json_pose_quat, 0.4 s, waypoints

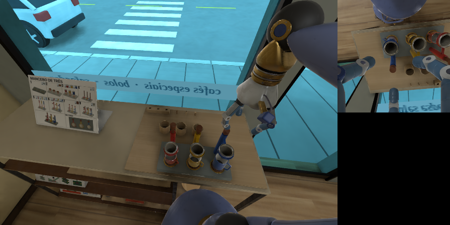R 321 -17 373, 0 0 -100, 60 80 0, 69, tips 0 -42 146, 37 21 146, -36 21 146. Base. Camera 20 161 698, 69 9 -72, 12 -99 0
{"arm": {"position": [0.321, -0.017, 0.373], "rotation": [0.002, -0.316, -0.949, 0.000], "gripper": 0.069, "thumb": [0.000, -0.042, 0.146], "index": [0.037, 0.021, 0.146], "middle": [-0.036, 0.021, 0.146]}, "base": [0.000, 0.000, 0.000]}

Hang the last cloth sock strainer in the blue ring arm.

{"done": true}
